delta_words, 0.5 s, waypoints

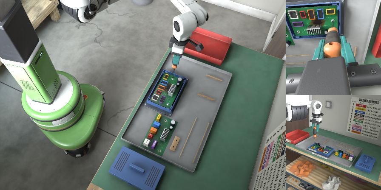R 153 988 779, -2 100 1, 32 0 95, 31. Base. Camera 1187, -1 86 51, 100 1 0

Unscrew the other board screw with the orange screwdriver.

R left 2 down 1 away 5 ccw 52 close 31 B500500500
